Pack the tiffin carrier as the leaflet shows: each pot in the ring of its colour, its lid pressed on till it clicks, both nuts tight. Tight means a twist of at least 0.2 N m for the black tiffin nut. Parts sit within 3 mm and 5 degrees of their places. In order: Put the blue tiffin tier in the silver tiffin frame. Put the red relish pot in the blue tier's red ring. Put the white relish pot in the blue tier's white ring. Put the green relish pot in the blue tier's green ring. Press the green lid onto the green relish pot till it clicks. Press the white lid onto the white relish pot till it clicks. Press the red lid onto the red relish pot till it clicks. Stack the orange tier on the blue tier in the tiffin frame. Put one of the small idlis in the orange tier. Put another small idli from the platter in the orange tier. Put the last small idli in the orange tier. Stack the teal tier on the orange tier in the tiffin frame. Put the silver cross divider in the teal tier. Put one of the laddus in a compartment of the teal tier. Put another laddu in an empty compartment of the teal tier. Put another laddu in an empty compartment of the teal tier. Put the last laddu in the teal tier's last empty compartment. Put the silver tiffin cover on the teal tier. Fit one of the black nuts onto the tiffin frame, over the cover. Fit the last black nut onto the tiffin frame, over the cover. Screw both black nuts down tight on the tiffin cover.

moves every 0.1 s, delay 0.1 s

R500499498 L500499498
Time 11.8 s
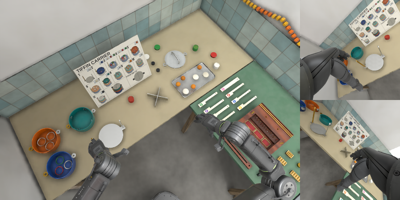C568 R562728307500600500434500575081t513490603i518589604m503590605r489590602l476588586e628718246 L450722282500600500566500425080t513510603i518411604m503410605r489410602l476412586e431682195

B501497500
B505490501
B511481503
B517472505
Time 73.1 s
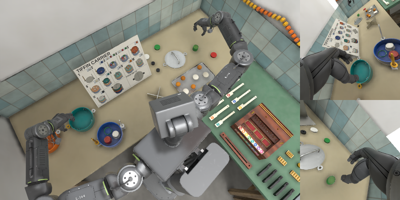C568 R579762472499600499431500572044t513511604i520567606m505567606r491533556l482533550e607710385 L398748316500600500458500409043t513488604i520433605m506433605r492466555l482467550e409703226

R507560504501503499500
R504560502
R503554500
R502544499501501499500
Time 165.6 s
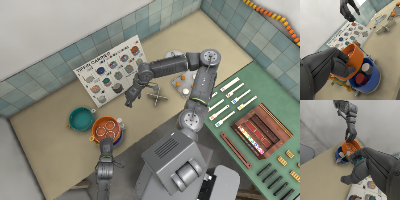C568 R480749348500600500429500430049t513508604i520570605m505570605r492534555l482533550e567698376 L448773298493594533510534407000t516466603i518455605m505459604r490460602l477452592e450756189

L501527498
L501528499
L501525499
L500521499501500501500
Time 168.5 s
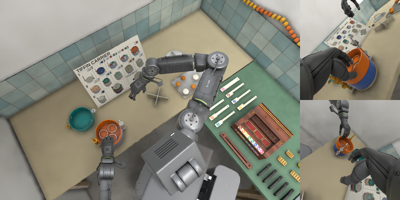C568 R487753363499600500416499446054t512506604i520572605m505573605r492534555l482533550e580699370 L448775297493594533510533406024t513479604i518442605m503442605r490442602l477441592e450756187

R532514560500524499500e522502485 L486490449488500498500
R532514560501524499500e518502487 L483500439486501497500
R533514559501524499500 L482505433484501496500
R535514558501524500500 L482506432484500496500
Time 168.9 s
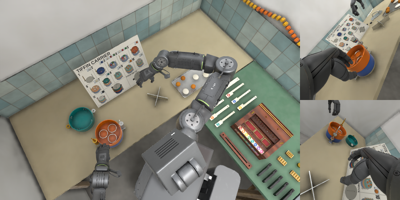C568 R497758383500600499405500470054t512506604i520572605m505573605r492534555l482533550e586699365 L443771280495598521511521403024t513479604i518442605m503442605r490442602l477441592e446744173

R538515555501524500500 L483506434484500496500
R541515550501524500500 L485505445487500497500
R544515546501525500500 L489504458490500498500
R547515540501525500500 L493502475
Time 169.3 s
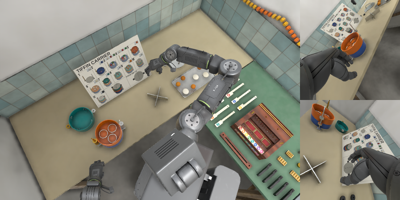C568 R510763401499600499400499497054t512506604i520572605m505573605r492534555l482533550e591699362 L438773260499600505511505401024t513479604i518442605m503442605r490442602l477441592e447732160

R549515536501525499500e516503484 L497501487496500499500
R553515530501525499500e517504483
R555515525501524499500e518503481
R559515519500524500500e519500479
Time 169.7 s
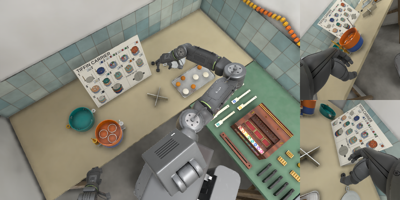C568 R526768413500600500403500525054t512506604i520572605m505573605r492534555l482533550e596700357 L437774256500600500511500401024t513479604i518442605m503442605r490442602l477441592e447730158

R562514515500524500500e518499479
R565514510501525500500e520499475
R568515505501524499500
R569515502501524499500
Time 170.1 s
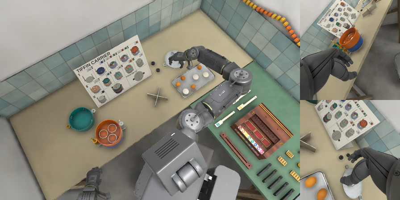C568 R546773418499600500413500550054t512506604i520572605m505573605r492534555l482533550e602700349 L437774256500600500511500401024t513479604i518442605m503442605r490442602l477441592e447730159

R570514500500524500500
R569514499500524500500
R569514499500524500500
R568515498500523499500
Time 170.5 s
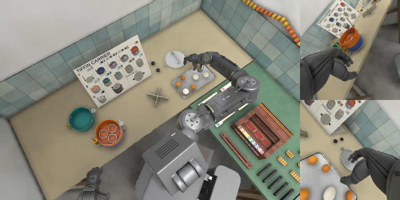C568 R568778419499600500430500572054t512506604i520572605m505573605r492534555l482533550e608702340 L437774256500600500511500401024t513479604i518442605m503442605r490442602l477441592e447730159

R566516498500523499500
R558523498500520499500
R547531499500516500500
R530534499500510500500
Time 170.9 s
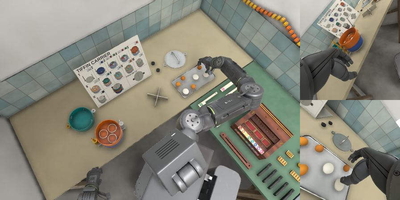C568 R589784419500600500450500587054t512506604i520572605m505573605r492534555l482533550e610706335 L437774255500600500511500401024t513479604i518442605m503442605r490442602l477441592e447730159

R516530500
R505520500
hold
hold
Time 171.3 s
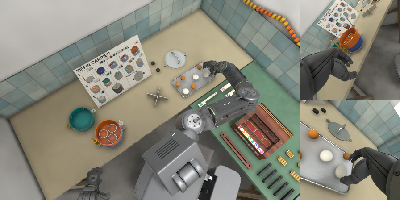C568 R595793419499600500456500590054t512506604i520572605m505573605r492534555l482533550e608713335 L437774256500600500511500401024t513479604i518442605m503442605r490442602l477441592e447730159

hold
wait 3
L499501499
R500499500
hold
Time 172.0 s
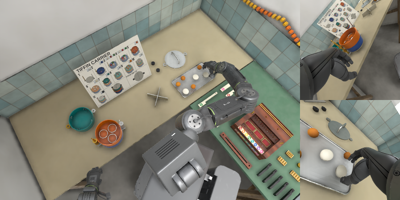C568 R595794419500600500455500590054t512506604i520572605m505573605r492534555l482533550e608713335 L437774256500600500511500401024t513479604i518442605m503442605r490442602l477441592e447730159

hold
hold
R500505499
R499510499501501499500
R499516499
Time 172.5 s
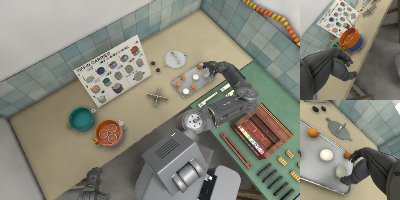C568 R595795419500600500456500590054t512506604i520572605m505573605r492534555l482533550e608714336 L437774255500600500511500401024t513479604i518442605m503442605r490442602l477441592e447730159

R499518499
R500517499 L500500500
R500514499500500500500
R500509499
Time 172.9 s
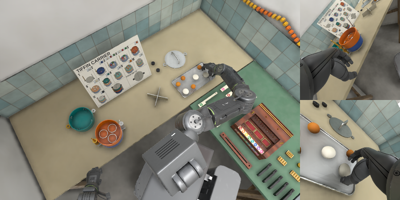C568 R595800419500600501456500590054t512506604i520572605m505573605r492534555l482533550e606718336 L437774256500600500511500401024t513479604i518442605m503442605r490442602l477441592e447730159

hold
hold
hold
hold
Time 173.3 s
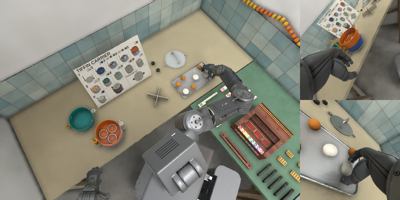C568 R595802419500600500456500590054t512506604i520572605m505573605r492534555l482533550e606719336 L437774256500600500511500401024t513479604i518442605m503442605r490442602l477441592e447730159

Rt500506500i500495500m500495500
hold
Ri500495500m500495500
Rt500504500i500495500m500495500
Rt500504500i500495500m500495500
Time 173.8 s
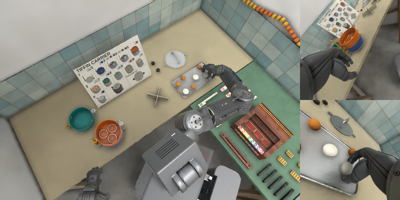C568 R595802419500600500456500590042t513512604i520566605m505566605r492534555l482533550e606719336 L437774256500600500511500401024t513479604i518442605m503442605r490442602l477441592e447730159

Rt500504500i500495500m500495500
Rt500501500i500495500m500496500
Ri500499500m501500500
Rt501507499i500498499m500499499r500500499l500500499
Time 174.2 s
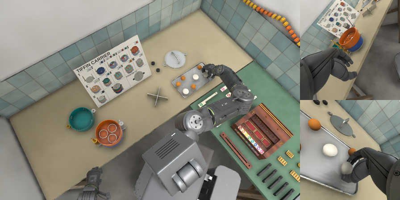C568 R595802419500600500456500590038t512512605i520562606m505563605r492534555l482533550e606719336 L437774256500600500511500401024t513479604i518442605m503442605r490442602l477441592e447730159

Rt501511498i500497499m500498499r500500497l501500498
R500496499m500497499
R500491499i499495499m500495499r500500498l501500498
R499480499t500508499i499494499r500500498l500500498
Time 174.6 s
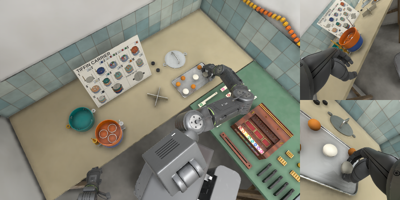C568 R595801419500600500456500590036t513515604i520563605m505563605r492534553l483533548e606718336 L437774256500600500511500401024t513479604i518442605m503442605r490442602l477441592e447730159

R498466499500499500500r500500498l500500498e509470497
R492455495500495500500r500500498l500500498e511463494
R483449489500488500500e512464488
R474455482500482500500t501509499i500495500r500500498l500500498e510472487
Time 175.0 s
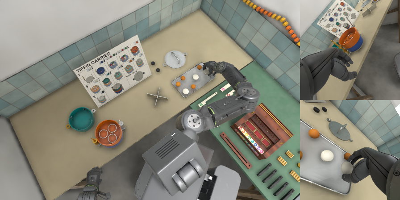C568 R593789418501600500452500588036t512515604i520562605m505563605r492534550l482533546e610708334 L437774256500600500511500401024t513479604i518442605m503442605r490442602l477441592e447730159

R468468478500478500500
R465480476500476501500
R464488476500475501500r500501498l500501499
R463490476499475501500
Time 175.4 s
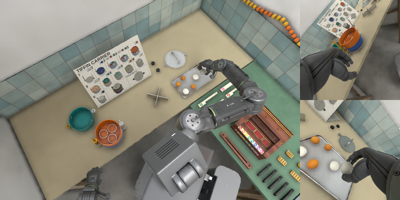C568 R582780411501600501432500573036t512514604i520562606m505563605r492534549l482533544e612704330 L437774256500600500511500401024t513479604i518442605m503442605r490442602l477441592e447730159

R462492475499474501500
R462492475499474501500
R462492475500474501500
R462492475500474500500r499501499l500501499
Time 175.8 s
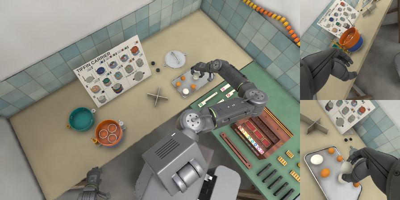C568 R570778403500600500414500551035t512514604i520562606m505563605r492535548l482534544e612704329 L437774256500600500511500401024t513479604i518442605m503442605r490442602l477441592e447730159

R462492475500474500500
R462492475500474500500
R462492475499474501500
R462492475499475501500
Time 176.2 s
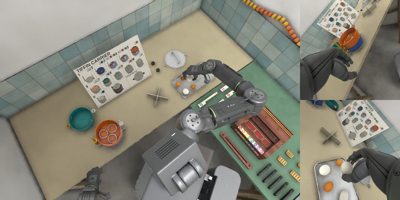C568 R557775395501600501403501524035t512514604i520562606m505563605r491535547l482535543e612704331 L437774256500600500511500401024t513479604i518442605m503442605r490442602l477441592e447730159

R463492475499475501500
R463492475500475501500
R463492475500474500500
R463492475500474500500
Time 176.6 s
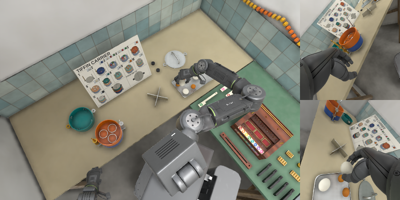C568 R545773387500600501400500496035t512514604i520562606m505563605r491535547l482535543e610703335 L437774256500600500511500401024t513479604i518442605m503442605r490442602l477441592e447730159

R463492476500475500500
R463492476499475501500
R463492475499475500500t502509499i499495499m500496500r500501500
R463492475499475500500
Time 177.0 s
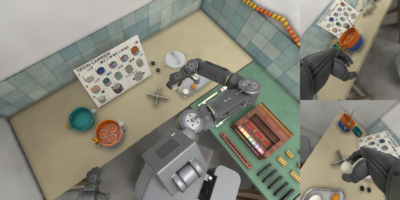C568 R533771379500600500405500467036t513514604i520562606m505563605r491536547l482535543e606703343 L437774256500600500511500401024t513479604i518442605m503442605r490442602l477441592e447730159

R463492475500475500500
R463492475500475501500
R464492475500475501500
R464492475500475500500
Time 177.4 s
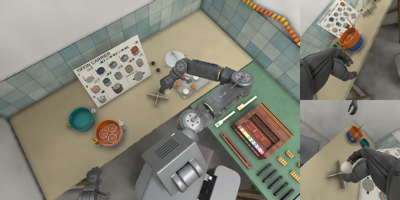C568 R521768371500600500418500442036t514514604i520562605m505562605r491536547l482535543e599702353 L437774256500600500511500401024t513479604i518442605m503442605r490442602l477441592e447730159

R464492475500475500500
R463492475500475500500
R463492475499475500500
R463492475499475501500
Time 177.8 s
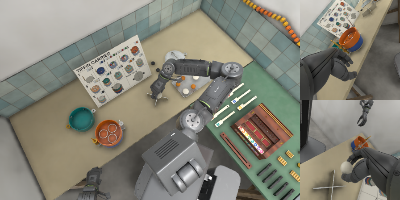C568 R509766363500600500438501421036t514514604i520562605m505562606r491536547l482535543e588701364 L437774256500600500511500401024t513479604i518442605m503442605r490442602l477441592e447730159

R464491475500475501500
R464491475500475501500
R464491475500475500500
R464492475500475500500
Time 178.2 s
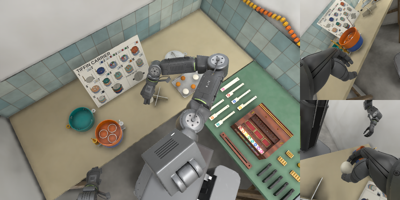C568 R496763356500600500463500407036t514514604i520562605m505562606r491536547l482535543e573699373 L437774256500600500511500401024t513479604i518442605m503442605r490442602l477441592e447730159

R464492475500475500500
R463492475500475501500
R463492475500475501500t500509499e438491514 Le500501500
R463492475500475500500
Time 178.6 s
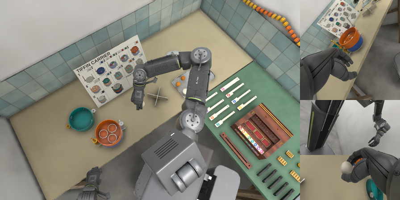C568 R484761348500600500491500400036t514514604i520562605m505562605r491536547l482535543e554698380 L437774256500600500511500401024t513479604i518442605m503442605r490442602l477441592e447730159

R464492475500475500500
R464492475500475500500
R464492475500475501500
R464492474500475501500e435491491
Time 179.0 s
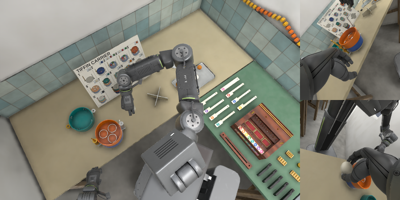C568 R472759340501600500520500402036t513514604i520562605m505562606r491536547l482535543e533695381 L437774256500600500511500401024t513479604i518442605m503442605r490442602l477441592e447730159

R464492474500475501500e434486486
R464492475500475500500e435481481
R464494475500476500500e436482476
R465500475500476500500e438483471
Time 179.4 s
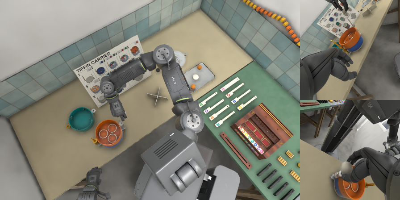C568 R460756332501600500546499411036t513514604i520562605m505562606r491536547l482535543e512690375 L437774256500600500511500401024t513479604i518442605m503442605r490442602l477441592e447730159

R465508476500476501500e441492468
R468522478500478501500e445505467
R472537481500481501500e450513466
R479550485500485501500e458523469
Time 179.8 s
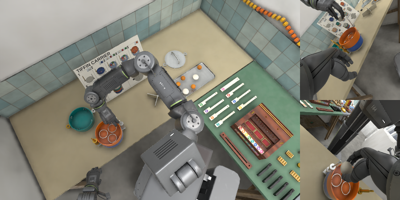C568 R449762324501600500567499426036t513514604i520562605m505562606r491536547l482535543e493689365 L437774255500600500511500401024t513479604i518442605m503442605r490442602l477441592e447730159

R486557490500490501500e467530474
R493555495500494501500e479532481
R498546498e487529487
R501532500
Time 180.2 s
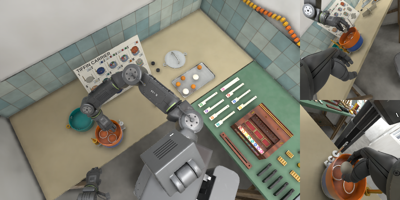C568 R445780322501600499574499433036t513514604i520562605m505562606r491536547l482535543e484699357 L437774255500600500511500401024t513479604i518442605m503442605r490442602l477441592e447730159

R502518500
R502507500501500501500
hold
hold
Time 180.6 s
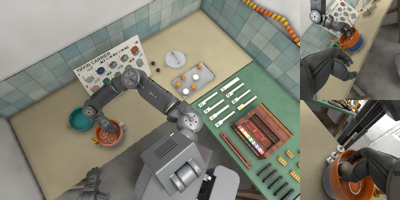C568 R445784322500600500574500433036t513514604i520562605m505562606r491536547l482535543e484701356 L437774255500600500511500401024t513479604i518442605m503442605r490442602l477441592e447730159

hold
Rt499509498m500496498 L501499500
hold
R501499501
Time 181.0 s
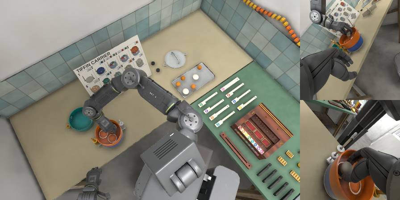C568 R445784322500600500574500433035t512514604i520562605m505562605r491536547l482535543e484701356 L437774255500600500511500401024t513479604i518442605m503442605r490442602l477441592e447730158

hold
hold
R502500500t502509499i499496499
hold
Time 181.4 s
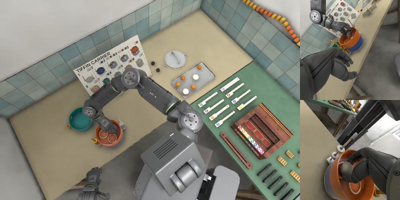C568 R445784322500600500574500433035t512514604i520562605m505562605r491536547l482535543e484701357 L437774255500600500511500401024t513479604i518442605m503442605r490442602l477441592e447730158

hold
hold
R501502500
R502505500
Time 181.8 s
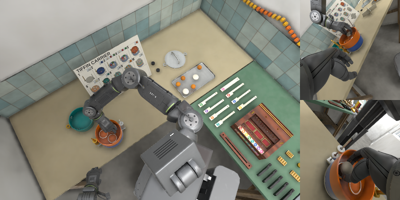C568 R445784322500600500574500433036t513514604i520562605m505562605r491536547l482535543e484702357 L437774255500600500511500401024t513479604i518442605m503442605r490442602l477441592e447730158

R502507500
R502508500
hold
R501503500
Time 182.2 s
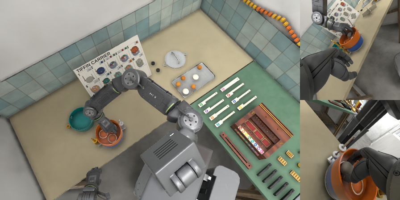C568 R445787322500600500574500433036t513514604i520562605m505562605r491536547l482535543e484703356 L437774255500600500511500401024t513479604i518442605m503442605r490442602l477441592e447730158

hold
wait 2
Rt500505500i500498500m500498500
Rt500501500i500499500m500499500
Rt500499500i500501500m500501500
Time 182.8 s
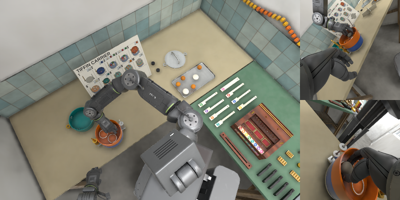C568 R445787322500600500574500433036t513514604i520563605m505562605r491536547l482535543e484704356 L437774255500600500511500401024t513479604i518442605m503442605r490442602l477441592e447730158

Rt500499500i500502500m500502500
Rt500498500i500503500m500503500
Rt500497500i500503500m500503500
Ri500504500m500504500r500499501l500500501
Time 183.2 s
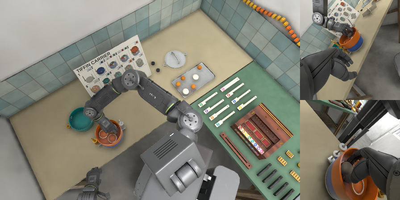C568 R445787322500600500574500433041t513512604i520565605m505565605r491536547l482535543e484704356 L437774255500600500511500401024t513479604i518442605m503442605r490442602l477441592e447730158

Rt500499500
Rr500498505l501498504
Rr500499503l501497504
R502497500r500499506l501499504
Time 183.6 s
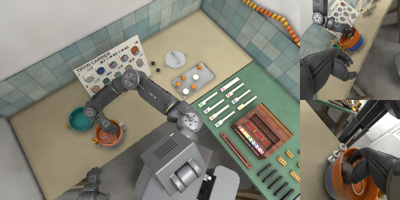C568 R445787322500600500574500433046t513510604i520568605m505568605r491534550l482534545e484704356 L437774255500600500511500401024t513479604i518442605m503442605r490442602l477441592e447730158

R502492500l500500503
R501481500
R501468500r500500502e503480505
R502454503500501500500r500500501l500500501e509470509
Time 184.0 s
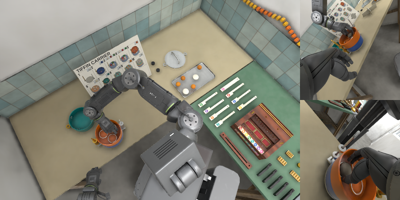C568 R445784322500600500574500433046t513510604i520568605m505568605r491534555l482533549e485700357 L437774255500600500511500401024t513479604i518442605m503442605r490442602l477441592e447730158

R503442506500504500500e513464512
R506439513500509500500e521464517
R508444521499515500500e528470521
R511459529499519499500e533480523
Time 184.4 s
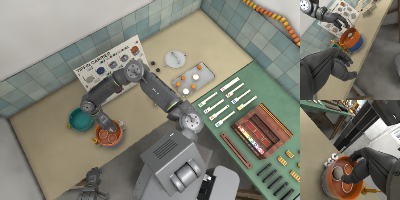C568 R446766324499600501570501429046t513510604i520568605m505568605r491534555l482533550e491689363 L437774255500600500511500401024t513479604i518442605m503442605r490442602l477441592e447730158

R512476533499522499500e533489522
R512491535500524499500e533498521
R512501536500525500500e531502519
R512507536500525500500e532505518
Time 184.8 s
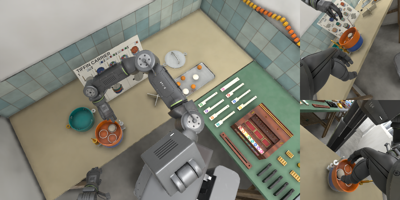C568 R449758335500600500550500414046t513510604i520568605m505568605r491534555l482533550e502686370 L437774256500600500511500401024t513479604i518442605m503442605r490442602l477441592e447730158

R513509536500524500500e531506516
R513510535500524500500e528507514
R513510535500524500500e532512514
R512510536500524500500e533515513
